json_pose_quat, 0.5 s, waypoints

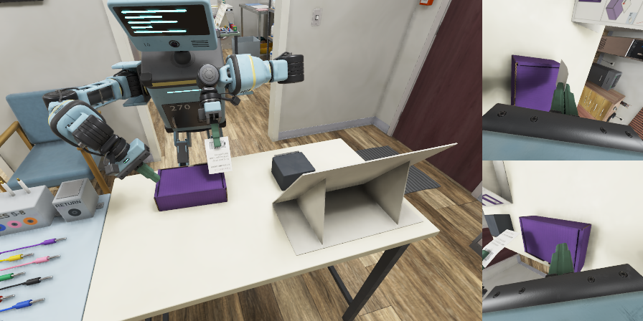R 622 -104 123, 0 54 -84, 28 -81 -52, 0. L 563 97 184, 60 3 -80, 80 3 60, 0. Base. Camera 1200 84 618, -77 11 -62, 16 99 -2
{"right": {"position": [0.622, -0.104, 0.123], "rotation": [0.277, -0.951, -0.135, -0.038], "gripper": 0.000}, "left": {"position": [0.563, 0.097, 0.184], "rotation": [0.220, 0.657, 0.684, 0.230], "gripper": 0.000}, "base": [0.000, 0.000, 0.000]}

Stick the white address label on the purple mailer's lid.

{"right": {"position": [0.623, -0.102, 0.123], "rotation": [0.277, -0.951, -0.134, -0.039]}, "left": {"position": [0.563, -0.030, 0.183], "rotation": [0.324, 0.625, 0.630, 0.328]}}
